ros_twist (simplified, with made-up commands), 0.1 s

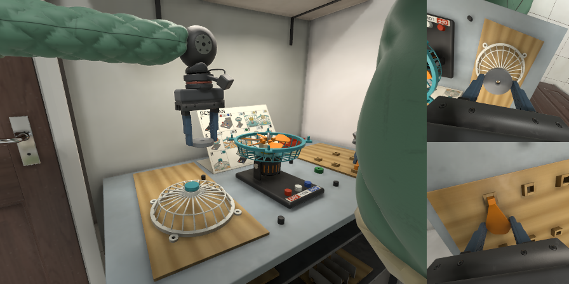R 612 -509 830, 18 0 -98, 96 23 17, 50. L 543 147 1018, 0 0 -100, -25 97 0, 58. Base. Camera 66 250 1139, 93 -26 -26, -28 -96 -3

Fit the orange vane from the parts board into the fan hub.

right_twist: {linear: {x: -0.002, y: -0.001, z: 0.033}, angular: {x: -0.10, y: -0.03, z: 0.00}}
right_gripper: {position: 0.044}
left_twist: {linear: {x: 0.000, y: 0.000, z: 0.000}, angular: {x: 0.00, y: 0.00, z: 0.00}}
left_gripper: {position: 0.046}
cmd_vel: {linear: {x: 0.000, y: 0.000}, angular: {z: 0.00}}
